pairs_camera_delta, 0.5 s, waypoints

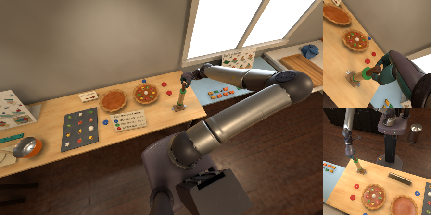R 165 -162 871, 0 51 86, -60 -69 41, 10, tips 15 29 124, 15 64 125, 7 45 62, -10 43 56, -22 42 50. Base. Camera 983, 0 -51 -86

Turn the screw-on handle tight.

position x=-2 y=-1 z=-1 rotation rx=-0.1 ry=-10.3 rz=-17.4 grip=+13 thumb thumb_x=+0 thumb_y=-9 thumb_z=+0 index index_x=+0 index_y=+8 index_z=+0 middle middle_x=+0 middle_y=-1 middle_z=+6 ring ring_x=+0 ring_y=-1 ring_z=+5 little little_x=+0 little_y=-2 little_z=+5 | base forward=+0 left=+0 turn_left=+0.0
